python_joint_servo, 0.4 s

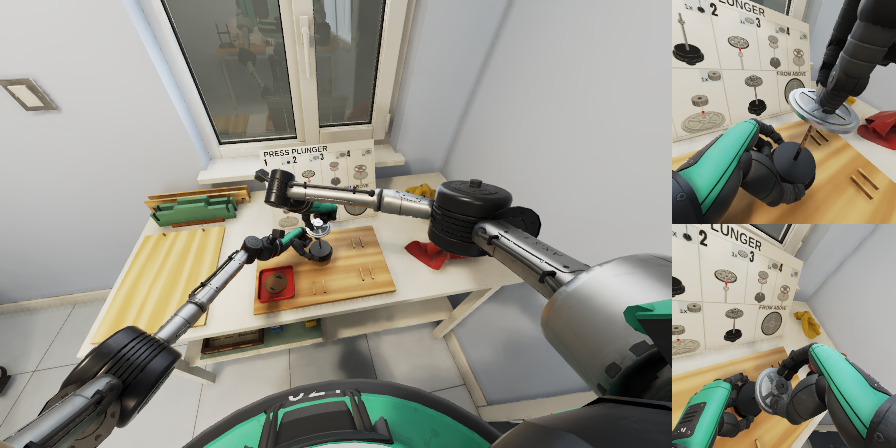R joints 69 9 -86 74 36 -101 115, 528 -28 957, 1 0 -100, 63 -78 1, 33, tips 15 23 124, 23 71 125, 6 71 125, -10 41 66, -22 39 60. L joints 33 12 -40 50 93 -36 -17, 533 -17 824, -19 -74 -65, -97 26 -1, 41, tips 19 -8 125, 17 -83 125, 6 -45 63, -10 -43 56, -22 -41 51. Torso joints 377. Base. Head -9 47. Camera 86 -11 1434, 66 -10 -74, -15 -99 0
right.servo_j([1.210, 0.163, -1.508, 1.294, 0.620, -1.756, 2.008])
right.gripper.move(0.033)
right.move_thumb(0.015, 0.023, 0.124)
right.move_index(0.023, 0.071, 0.125)
right.move_middle(0.006, 0.071, 0.125)
right.move_ring(-0.010, 0.041, 0.066)
right.move_little(-0.022, 0.039, 0.060)
left.servo_j([0.568, 0.208, -0.704, 0.877, 1.618, -0.635, -0.292])
left.gripper.move(0.041)
left.move_thumb(0.019, -0.008, 0.125)
left.move_index(0.017, -0.083, 0.125)
left.move_middle(0.006, -0.045, 0.063)
left.move_ring(-0.010, -0.043, 0.056)
left.move_little(-0.022, -0.041, 0.051)
torso.move(0.377)
base.move(0.000, 0.000, 0.000)
head.move(-0.151, 0.815)

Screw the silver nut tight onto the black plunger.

right.servo_j([1.239, 0.190, -1.478, 1.354, 0.638, -1.807, 1.991])
right.gripper.move(0.060)
right.move_thumb(0.015, 0.010, 0.124)
right.move_index(0.023, 0.084, 0.125)
right.move_middle(0.006, 0.084, 0.125)
left.servo_j([0.561, 0.223, -0.723, 0.913, 1.587, -0.626, -0.237])
left.gripper.move(0.044)
left.move_thumb(0.019, -0.006, 0.124)
left.move_index(0.017, -0.085, 0.125)
